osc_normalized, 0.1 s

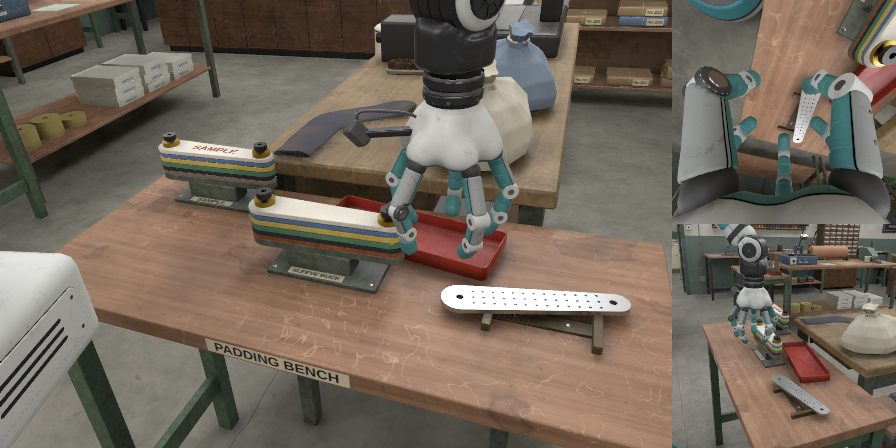R 408 -389 992, 0 0 -100, 69 -72 0, 80, tips 0 -55 147, 44 -14 147, 26 36 147, -26 36 147, -44 -14 147. Base. Camera -136 -369 1333, 83 17 -53, 16 -99 -6

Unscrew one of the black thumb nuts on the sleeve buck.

[0.056, 0.028, -0.004, 0.009, 0.012, -0.286, 0.24, 0.000, 0.023, 0.000, -0.020, 0.007, 0.000, -0.013, -0.017, 0.000, 0.013, -0.017, 0.000, 0.020, 0.004, 0.000, 0.000, 0.000, 0.000]
